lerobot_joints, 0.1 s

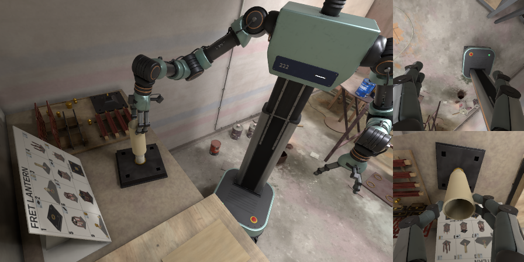R joints 23 41 91 34 -104 -60, 535 -488 1091, 18 -11 -98, 53 85 0, 51, tips 0 -35 145, 12 33 146, -12 34 147. L joints -26 27 137 25 -107 110, 269 286 985, 0 0 -100, 0 -100 0, 126, tips 0 75 145, 12 -74 147, -12 -74 147. Torso joints 874. Base. Camera 1033 -45 1669, -69 -27 -67, -45 88 11
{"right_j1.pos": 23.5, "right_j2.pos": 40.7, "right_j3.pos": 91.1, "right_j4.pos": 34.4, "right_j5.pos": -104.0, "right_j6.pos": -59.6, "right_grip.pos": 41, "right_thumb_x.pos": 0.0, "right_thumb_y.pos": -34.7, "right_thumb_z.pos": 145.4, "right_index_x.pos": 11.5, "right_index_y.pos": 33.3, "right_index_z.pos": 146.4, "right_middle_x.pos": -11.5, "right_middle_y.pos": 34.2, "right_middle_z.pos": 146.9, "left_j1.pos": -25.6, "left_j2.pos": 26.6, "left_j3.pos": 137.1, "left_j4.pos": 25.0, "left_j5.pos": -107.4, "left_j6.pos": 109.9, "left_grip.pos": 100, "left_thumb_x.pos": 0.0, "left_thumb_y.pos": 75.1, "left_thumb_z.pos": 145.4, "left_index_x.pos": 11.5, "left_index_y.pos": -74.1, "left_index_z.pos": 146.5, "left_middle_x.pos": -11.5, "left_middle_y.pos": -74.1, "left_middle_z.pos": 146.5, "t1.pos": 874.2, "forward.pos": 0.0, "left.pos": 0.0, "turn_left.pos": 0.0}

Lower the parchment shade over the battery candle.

{"right_j1.pos": 21.7, "right_j2.pos": 41.0, "right_j3.pos": 91.7, "right_j4.pos": 34.8, "right_j5.pos": -101.8, "right_j6.pos": -58.9, "right_grip.pos": 29, "right_thumb_x.pos": 0.0, "right_thumb_y.pos": -27.5, "right_thumb_z.pos": 144.4, "right_index_x.pos": 11.5, "right_index_y.pos": 28.5, "right_index_z.pos": 145.5, "right_middle_x.pos": -11.5, "right_middle_y.pos": 28.3, "right_middle_z.pos": 146.2, "left_j1.pos": -25.6, "left_j2.pos": 26.5, "left_j3.pos": 137.2, "left_j4.pos": 24.9, "left_j5.pos": -107.4, "left_j6.pos": 109.9, "left_grip.pos": 100, "left_thumb_x.pos": 0.0, "left_thumb_y.pos": 75.2, "left_thumb_z.pos": 145.4, "left_index_x.pos": 11.5, "left_index_y.pos": -74.1, "left_index_z.pos": 146.5, "left_middle_x.pos": -11.5, "left_middle_y.pos": -74.1, "left_middle_z.pos": 146.5, "t1.pos": 874.1, "forward.pos": 0.1, "left.pos": -0.2, "turn_left.pos": 0.0}
